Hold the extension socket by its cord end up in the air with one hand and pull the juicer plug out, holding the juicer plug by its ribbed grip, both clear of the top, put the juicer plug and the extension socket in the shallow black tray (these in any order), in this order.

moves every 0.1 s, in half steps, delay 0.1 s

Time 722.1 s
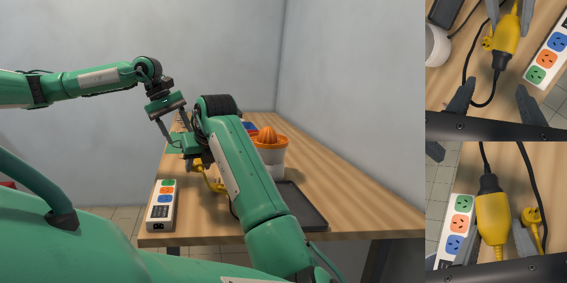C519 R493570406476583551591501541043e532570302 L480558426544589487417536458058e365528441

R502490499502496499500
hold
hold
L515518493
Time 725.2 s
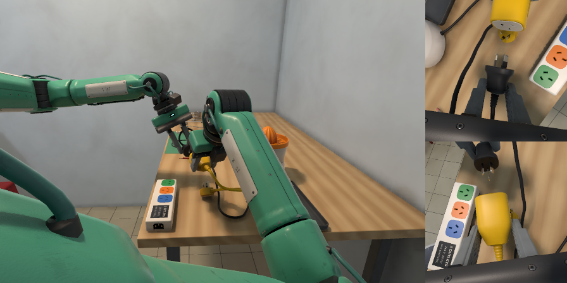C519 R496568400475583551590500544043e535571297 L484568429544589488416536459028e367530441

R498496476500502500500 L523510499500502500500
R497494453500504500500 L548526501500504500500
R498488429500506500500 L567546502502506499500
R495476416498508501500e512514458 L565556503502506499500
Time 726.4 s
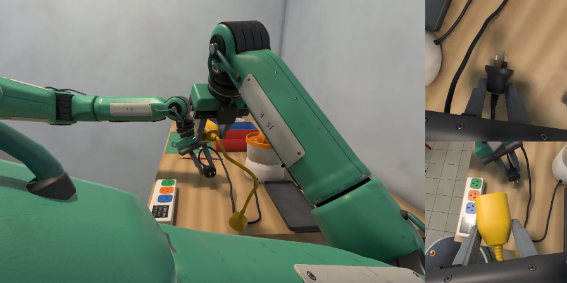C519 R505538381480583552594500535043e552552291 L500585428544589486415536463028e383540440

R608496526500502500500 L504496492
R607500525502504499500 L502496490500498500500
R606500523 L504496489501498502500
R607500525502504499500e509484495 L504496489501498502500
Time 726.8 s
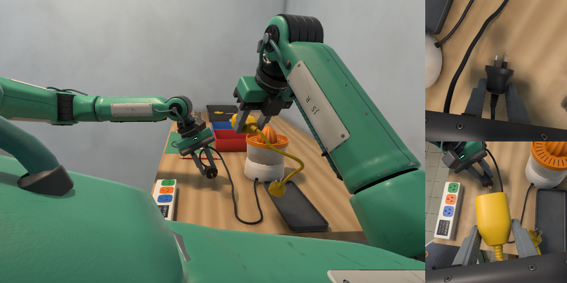C519 R527538387481583552594501534043e555548286 L501585427544589488415536462028e384540440

R607500525499504498500e505484503 L504496489503498500500
R607500525499504498500 L504496489
R607500525502504499500 L505496488500498500500
R603506523502504499500 L505496488501498502500
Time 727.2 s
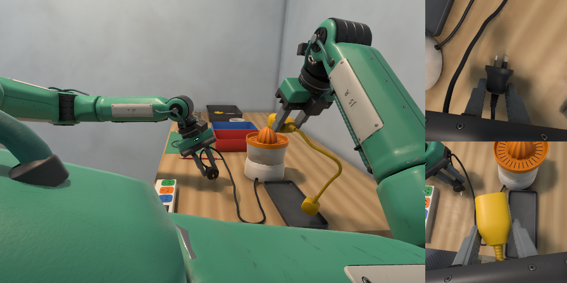C519 R550538393482583552595501532043e557544287 L502585425543590489415536461028e386540440

R588532512502508499500 L504496489503498500500
R567560499500512497500 L504496492
R531586481500514497500 L502496490500498500500
R498596470502514499500e488566455 L502496490501498502500
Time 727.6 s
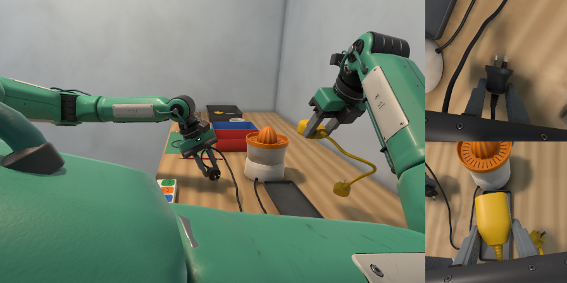C519 R567547395485583553597500526043e557546283 L503584423543590491416536460028e387540440

R479602466500514500500e483574452 L502496490
R476600465500512500500 L504496492
R476596468500512500500 L502496493500498500500
R476590468500512500500 L502496493
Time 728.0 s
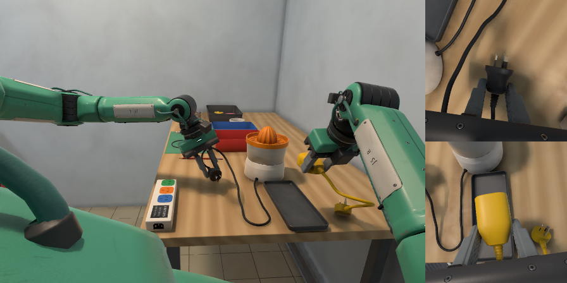C519 R564569388491583555599500516043e554561272 L504584422543590492416536460028e388540440

R480576473500510500500 L502498493503498500500
R485556479500508500500 L502498493
R493528488
R498508494
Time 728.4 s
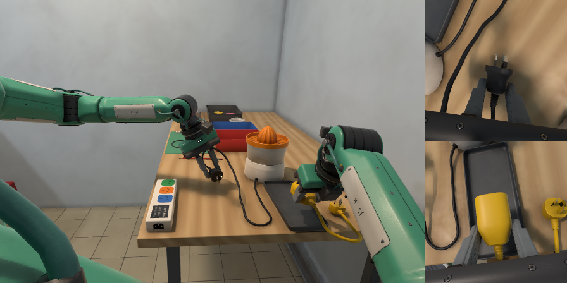C519 R560583384495583555600500509043e551567265 L505584421542590493416536459028e389540440

hold
hold
hold
hold
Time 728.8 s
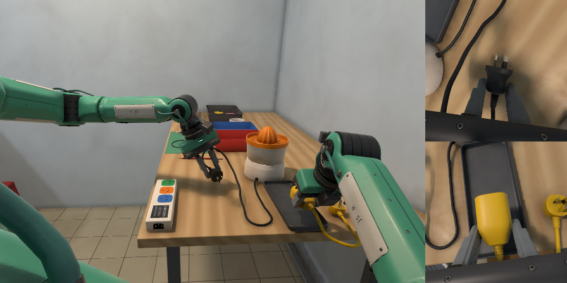C519 R560584383495583555600500509043e551567265 L504584421542590493416536459028e389540440

hold
R497498500
hold
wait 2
R497510497 L514496491503508500500
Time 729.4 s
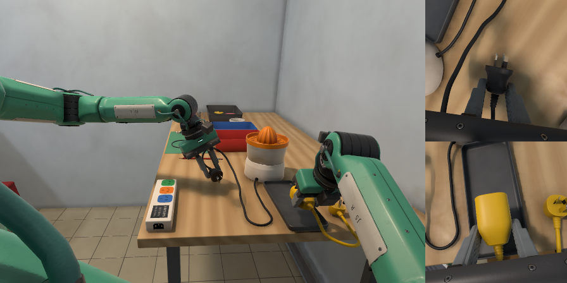C519 R560584384495583555600500509043e551567265 L504584421542590493416536459028e389540440

R496522498 L530494483504518502500
R496530495 L546494477507528502500
R497528497 L555494472510532502500
R497522497 L559492471510534502500
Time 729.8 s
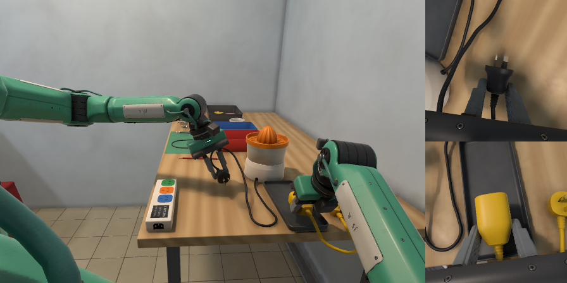C519 R560590383495583555600500509043e550569264 L513583417540591490410537476028e400540439

R495516497 L562492468510536502500
R496508498 L569492471510538502500
L578494471508536501500
R499498498 L593494480506530500500
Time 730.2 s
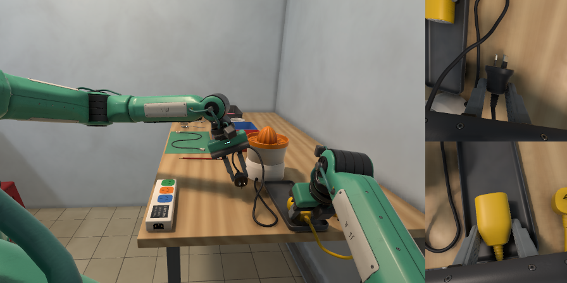C519 R559592383495583555600500509043e549570264 L528582411535593486407535503028e417538436

R499498498500502500500 L603498489504524499500
L607498494502518499500
L603502495502514499500
L586514496502510499500
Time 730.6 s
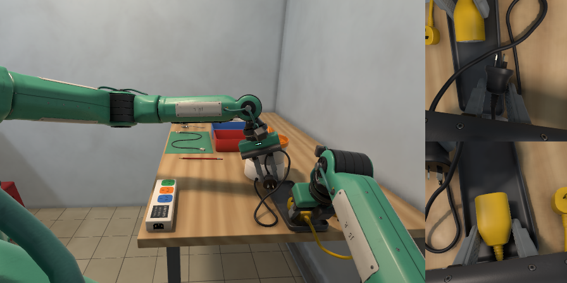C519 R559592383495583555600500509043e549570263 L550583409532593482408535518028e439536426

L563530497502508499500
L533538499
L510538499
L497524500
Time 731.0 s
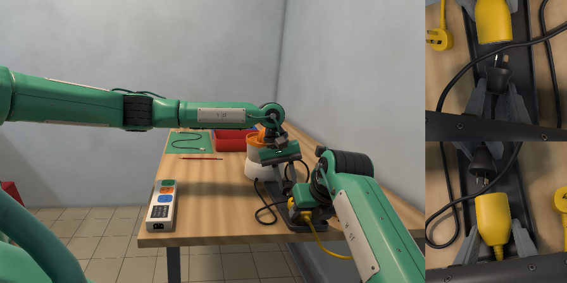C519 R559592383495583555600500508043e549570263 L559590408531593481409535522028e448538418

hold
hold
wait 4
L496498501
hold
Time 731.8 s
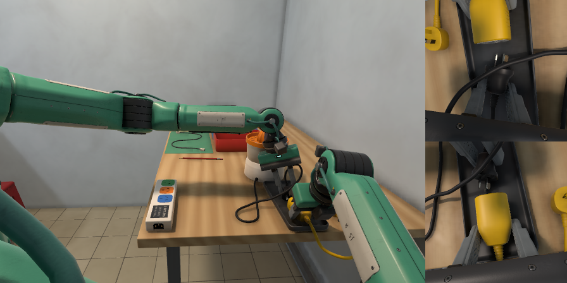C519 R559592383495583555600500508043e549570263 L559591408531593481409535521028e448538418

hold
hold
R499500498500500500516 L497496500502500499515
hold
hold
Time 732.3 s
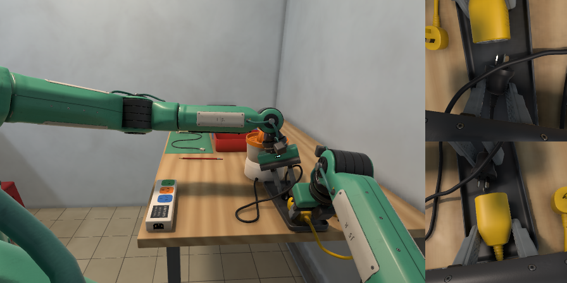C519 R559592383495583555600500508059e549571263 L559591409532593482409535521043e447538419

R497496500
R497488497 L496488498
R499472493 L492470499
R500450484 L482446500
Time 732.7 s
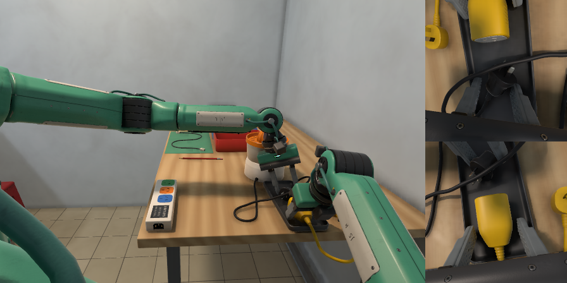C519 R559591383495583555600500508059e550570263 L558590409532593482409535521043e447537420

R499432477e512482495 L470428499
R500424463 L455420493
R503420451 L438420489
R504422439 L428428482
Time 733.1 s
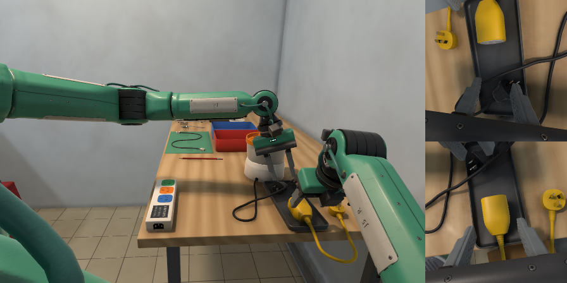C519 R560577377495583555600500508059e553565259 L551575408532593482409536521043e439531427

R504430436 L424434481
R505442444 L431444483
R502454456 L444456487
R501468470 L464472491
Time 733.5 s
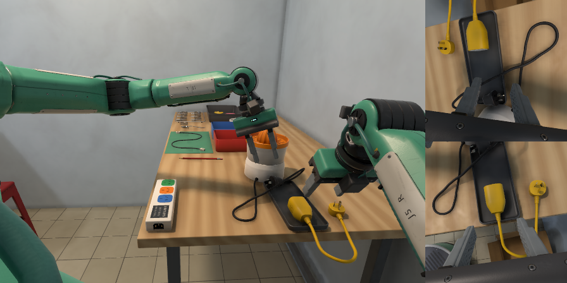C519 R561564364495583555600500508059e556560251 L537562405532593483409536521043e428528434

L482488494
hold
L497500500498500501500
hold
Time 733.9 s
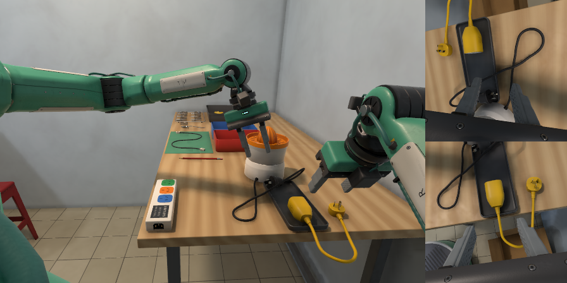C519 R561561362495583555600500508059e557559249 L534560404532593482409535521043e427527435

hold
hold
hold
hold
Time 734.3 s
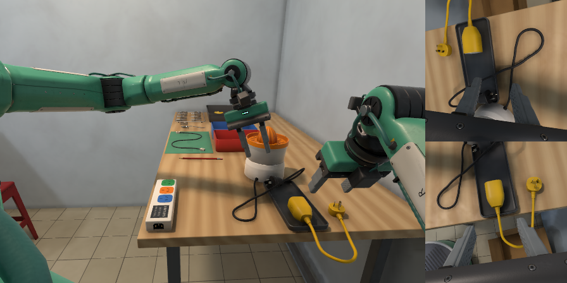C519 R561561362495583555600500509059e557559249 L534560404532593482409535521043e427527435

hold
hold
hold
hold
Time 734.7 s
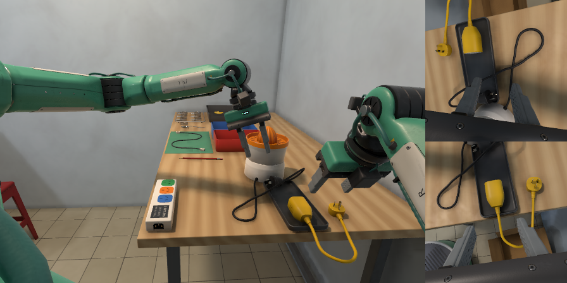C519 R561561362495583555600500509059e557559249 L534560404532593482409535521043e427527435

done
